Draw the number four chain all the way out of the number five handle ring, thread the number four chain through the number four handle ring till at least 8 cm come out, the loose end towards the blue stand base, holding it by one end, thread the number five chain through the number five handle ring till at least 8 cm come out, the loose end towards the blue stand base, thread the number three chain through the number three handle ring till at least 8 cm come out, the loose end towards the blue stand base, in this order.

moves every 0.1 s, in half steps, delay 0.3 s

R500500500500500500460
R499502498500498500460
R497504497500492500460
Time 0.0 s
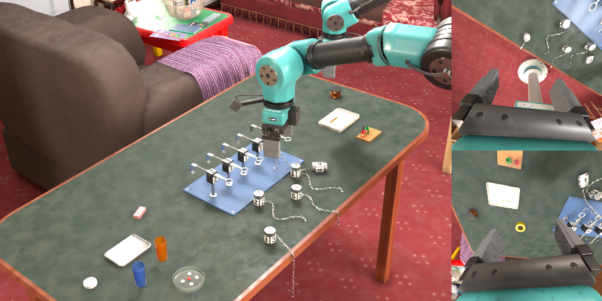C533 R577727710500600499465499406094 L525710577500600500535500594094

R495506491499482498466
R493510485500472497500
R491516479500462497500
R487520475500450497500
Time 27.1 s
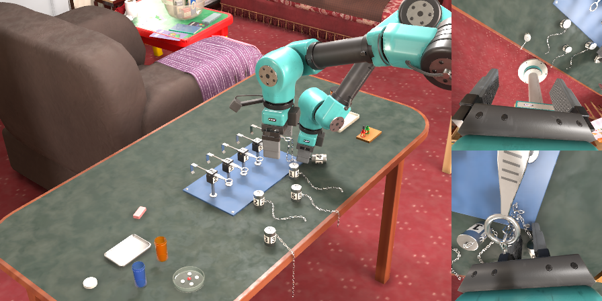C533 R552782670485599504527500596022 L525710576500600500535500593094

R494458474501516504500 L482500453
R491476461502526506500 L483500454
R485488447504536507500 L486500460
R482496437506542511500 L489500470
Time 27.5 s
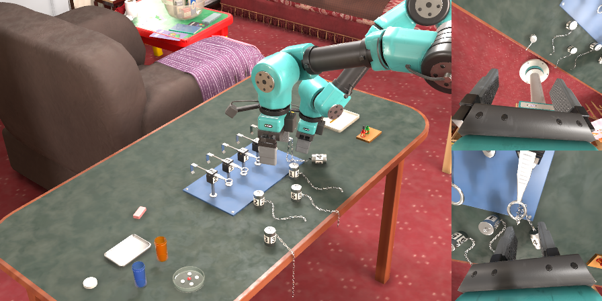C533 R551770669484599505530500595044 L522710568500600500535500594094

R482500427507548512500 L492500481
R482500424507552512500 L496500488
R481500420509554511500 L498500494
R482500421510554510500
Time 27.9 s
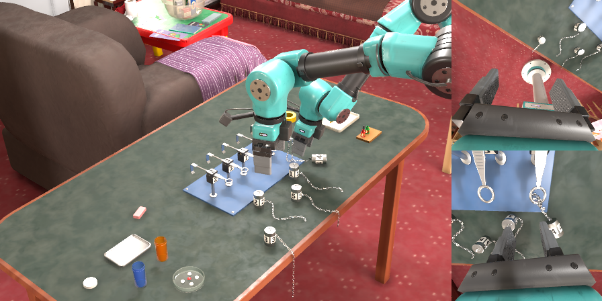C533 R549767658481597513553500585046 L519710560500600500536500593094

R482500424509552508500
R484500433511546507500
R487500443509540505500
R492500455507530502500
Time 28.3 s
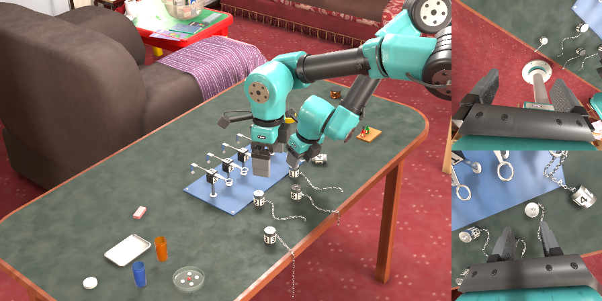C533 R545767640481594528583500556046 L518710558500600500535500594094

R493500469506520501500
R496500480503512500500
R499500493501506502500
hold
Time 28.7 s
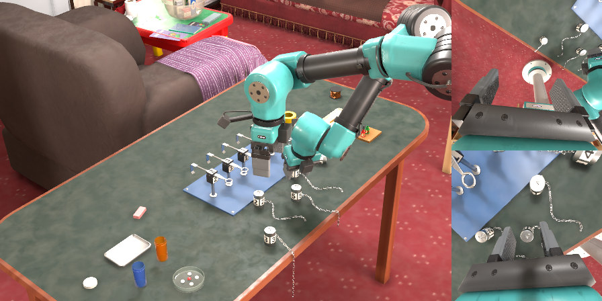C533 R542767628488591539596500529046 L518710558500600500535500594094

hold
R500506500500510500500
R500514500500520500500
R500526500499530498500
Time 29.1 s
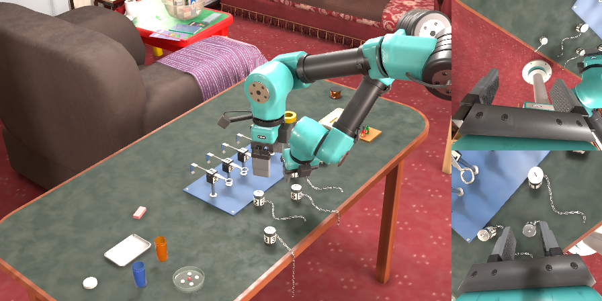C533 R542767625490590541597500523046 L518710558500600500535500594094

R501536502500534500500
R500544500500524500500
R500542500500512500500
R500530500
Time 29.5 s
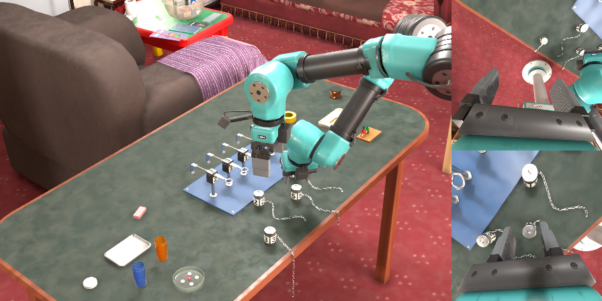C533 R542770625496591542600500509046 L518710558500600500535500594094

R502518499500500500495
R500508500
R500504500500500500495
hold
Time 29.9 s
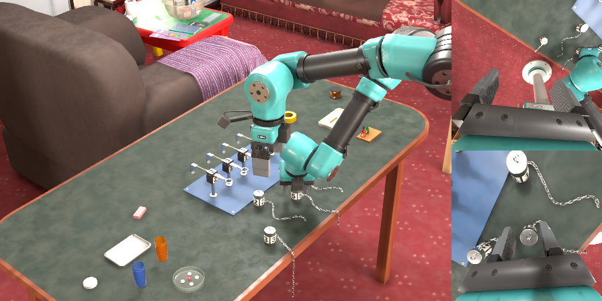C533 R542778625501591542600500497046 L518710558500600500535500594094

R500500500500500500495
hold
R500500500500500500495
hold
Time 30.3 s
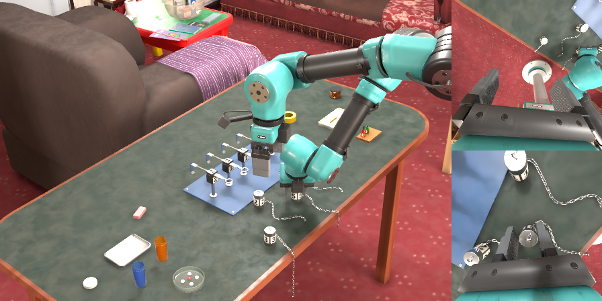C533 R542779625501591542600500497035 L518710558500600500535500594094

hold
hold
R500492500500500500495
R500482500
R500464500
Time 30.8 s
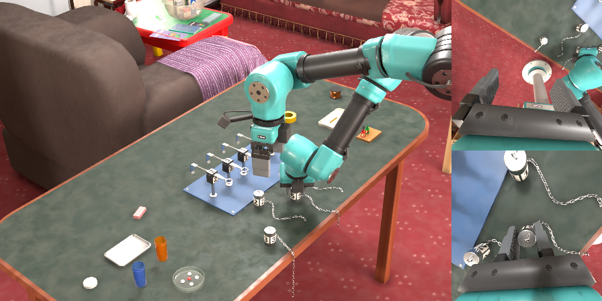C533 R542779625501591542600500497029 L518710558500600500535500594094

R500448500
R500428500
R500414500
R500408500
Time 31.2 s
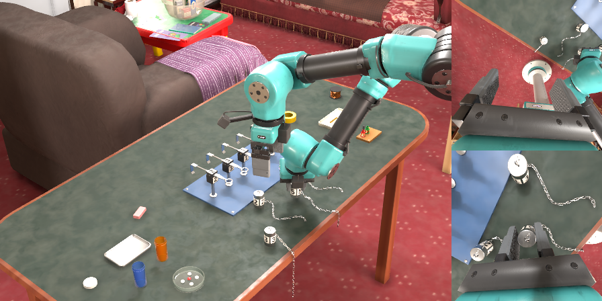C533 R542774625501591542600500497029 L518710558500600500535500594094

R500406500
R500410500
R499418498
R498430501
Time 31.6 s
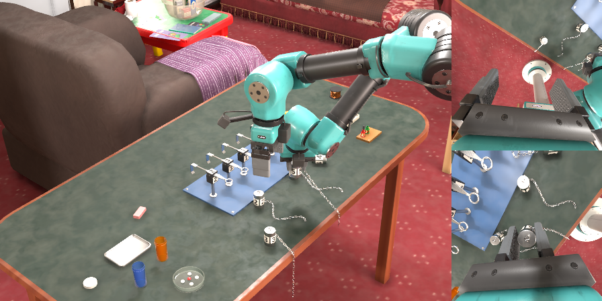C533 R542753625501591542600500497029 L518710558500600500535500594094

R498438501
R498444504
R496446508
R491450518
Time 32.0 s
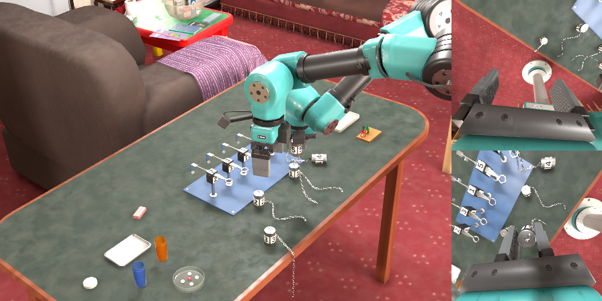C533 R542739625501591542600500497029 L518710558500600500535500594094

R487450526
R482450535
R477450545
R473450556
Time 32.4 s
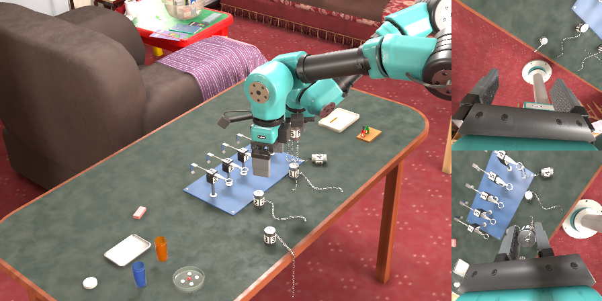C533 R540727628501591542600500498029 L518710558500600500535500594094

R469450564
R468456565
R469458564
R472466557
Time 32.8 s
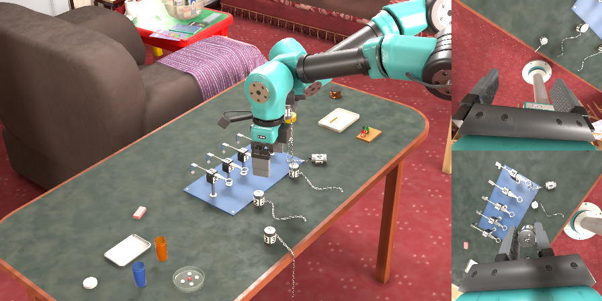C533 R534715641501591542600500498029 L518710558500600500535500594094

R475472549
R480482539
R487488529
R491496520
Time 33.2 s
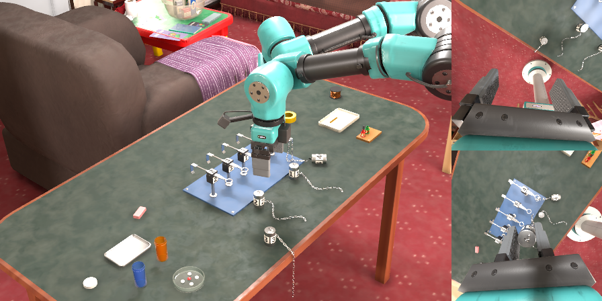C533 R528708652501591542600500498029 L518710558500600500535500594094

R495496512
hold
R498498501
hold
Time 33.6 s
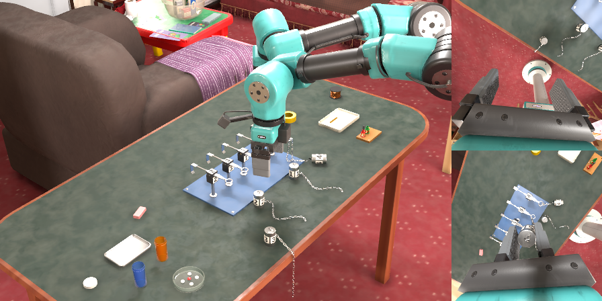C533 R525706658501591542600500498029 L518710558500600500535500594094

hold
hold
hold
hold
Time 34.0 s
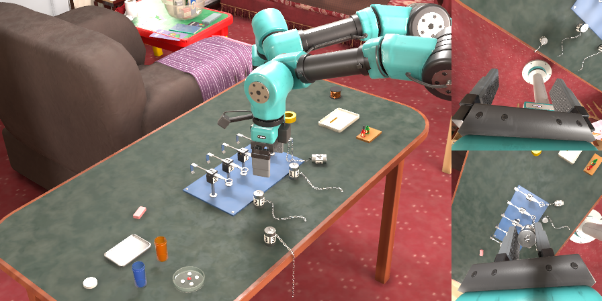C533 R525706658501591542600500498029 L518710558500600500535500594094

hold
hold
hold
hold
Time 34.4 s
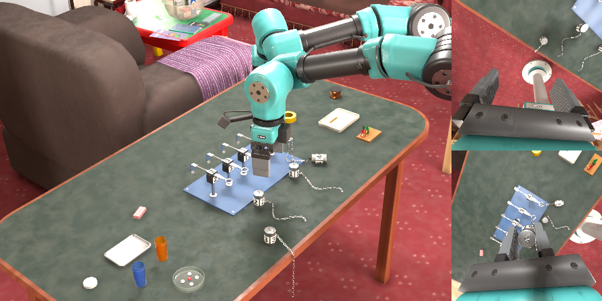C533 R525706658501591542600500498029 L518710558500600500535500594094

hold
hold
hold
hold
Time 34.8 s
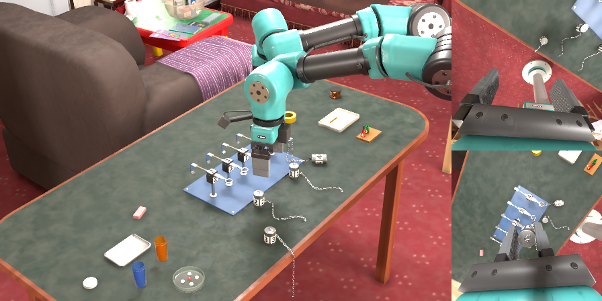C533 R525706658501591542600500498029 L518710558500600500535500594094

hold
hold
hold
hold
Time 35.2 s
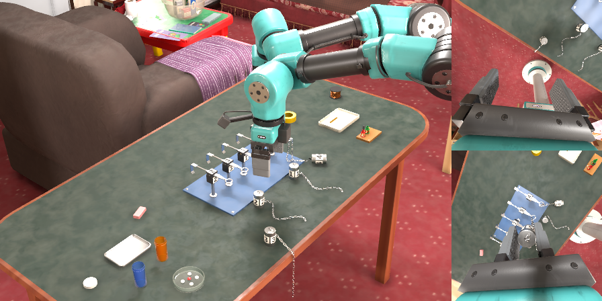C533 R525706658501591542600500498029 L518710558500600500535500594094

hold
hold
hold
hold
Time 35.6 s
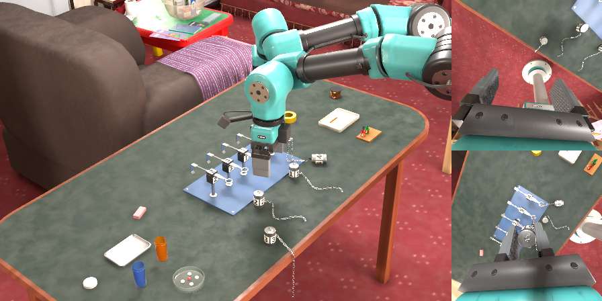C533 R525706658501591542600500498029 L518710558500600500535500594094

hold
hold
hold
hold
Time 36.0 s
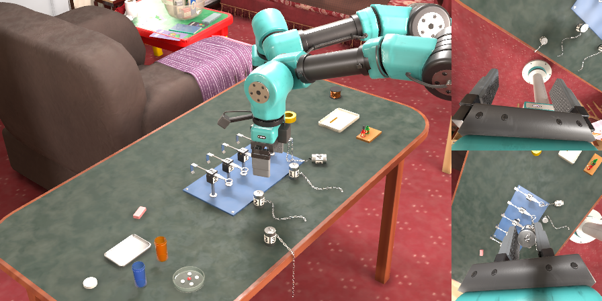C533 R525706658501591542600500498029 L518710558500600500535500594094

R500500497
hold
R502502496
R502502496
R501500494
R501500494
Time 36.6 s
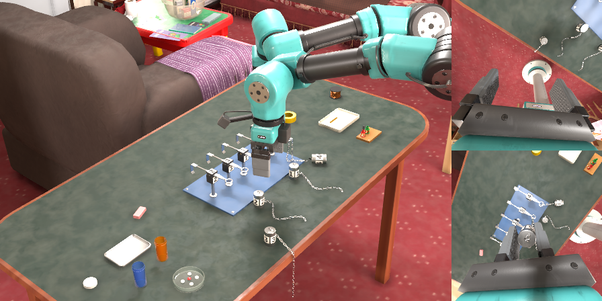C533 R525706658501591542600500498029 L518710558500600500535500594094

R500502497
R500504497
R502506499
R502510499
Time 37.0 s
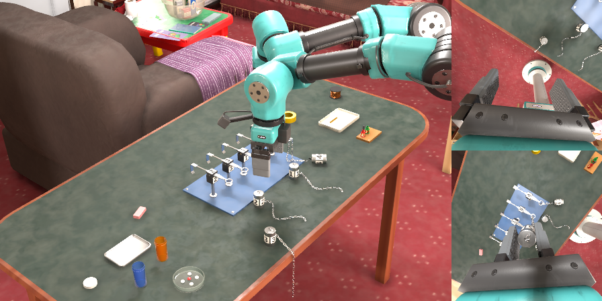C533 R525707657501591542600500498029 L518710558500600500535500594094

R500518500
R499526498
R500534500
R500538500
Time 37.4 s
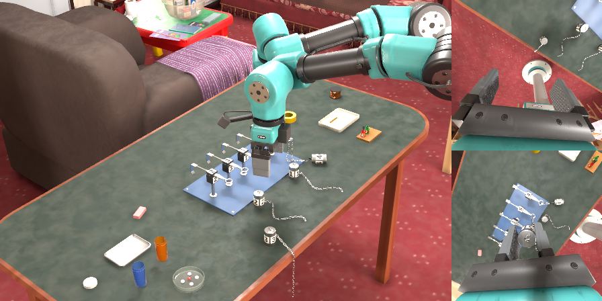C533 R525709657501591542600500498029 L518710558500600500535500594094

R500536500
R500528500
R500518500
R500510500
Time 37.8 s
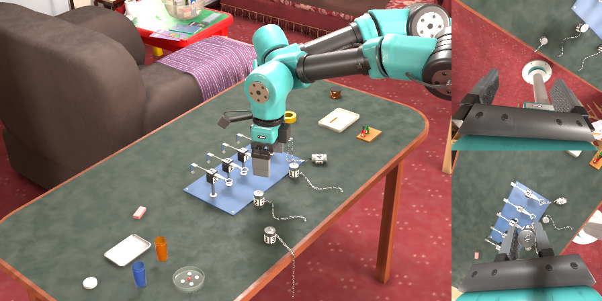C533 R525717657501591542600500498029 L518710558500600500535500594094

R500504500
hold
hold
hold
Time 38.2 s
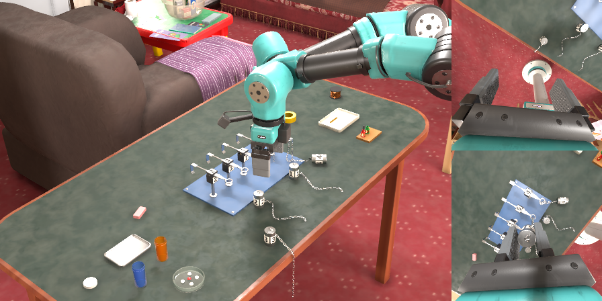C533 R525721657501591542600500498029 L518710558500600500535500594094

R500506500
R500516500
R500532500
R500546497
R504564492
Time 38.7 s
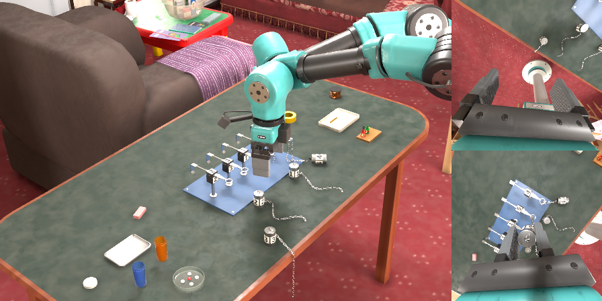C533 R525721657501591542600500498029 L518710558500600500535500594094

R507578484
R513590474
R518598465
R520600458
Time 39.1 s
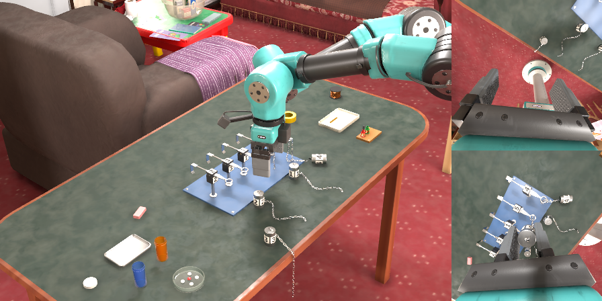C533 R526732656501591542600500498029 L518710558500600500535500594094

R522600454
R520594461
R514584470
R508570481
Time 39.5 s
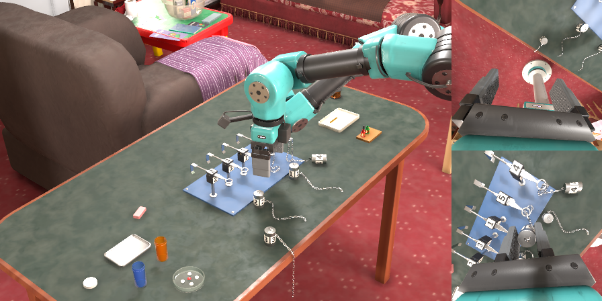C533 R530756648501591542600500497029 L518710558500600500535500594094

R505556491
R502538496
R502526499
R500514500
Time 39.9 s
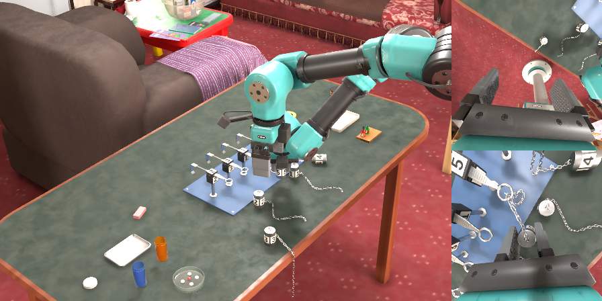C533 R532772642501591542600500497029 L518710558500600500535500594094

R498506501500500500517
hold
hold
hold
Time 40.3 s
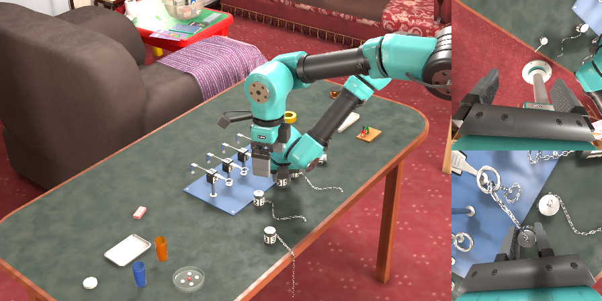C533 R533779642501591542600500497029 L518710558500600500535500594094

hold
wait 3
R500492500 L500504500500506500460
R500480500 L500508503499512498460
R500462500 L501514504499522498460
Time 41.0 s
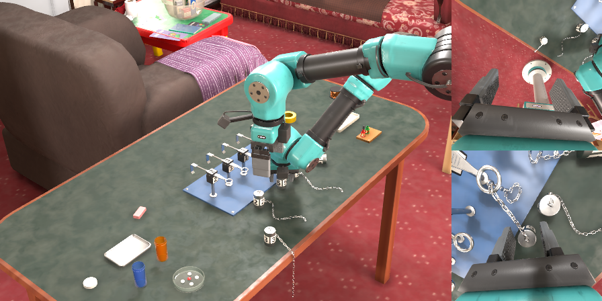C533 R533779642501591542600500497046 L518710558500600500535500594094

R501446502 L502522509497532497462
R501426502 L502530512496544495500
R502408506500500500540 L501538514496556495500
R510402515500500500540 L501540514496564495500
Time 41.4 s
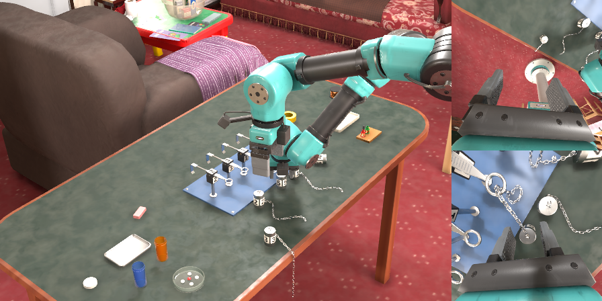C533 R533775642501591542600500497046 L518712559501600499545500590075

R517404530500500500540 L501544514493570495500
R528420547500500500534 L501546514492572496500
R537438561 L500546516492570496500
R545458577 L500548516490572498500
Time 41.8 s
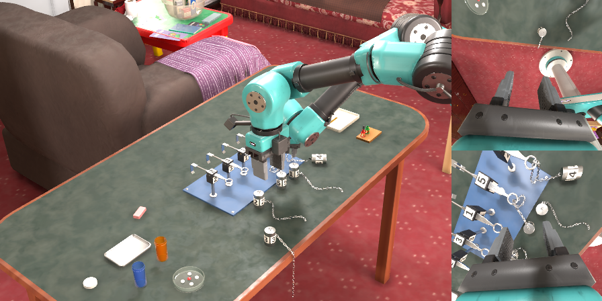C533 R534756643501591542600500498060 L519719561504600496577500564046

R551476588 L500546516492572499500
R556488597 L500546516493572501500
R556496597 L498546517491570502500
R556500594 L498546517493570504500
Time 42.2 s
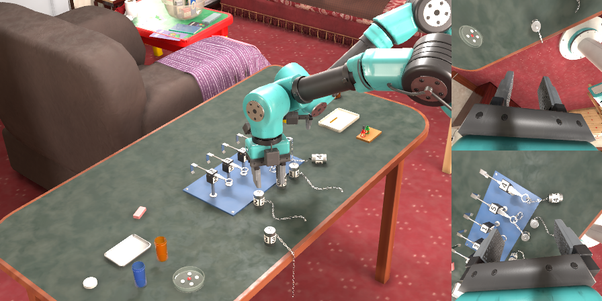C533 R541741656500591542600501498094 L519730565502599487599500514046

R552500589 L498546517493572504500
R545500577 L498546517494572505500
R536500563 L498546520495570507500
R527500545 L497546518495570507500
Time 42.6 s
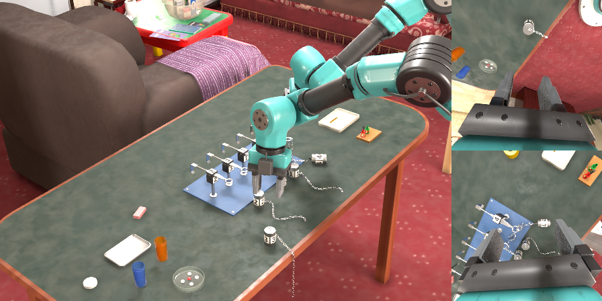C533 R554740678500591542600501498094 L519740568493598483592500460046

R518500532 L497546518495572507500
R508500516 L498546517496570508500
L498546517499570508500
L499542514501566507500
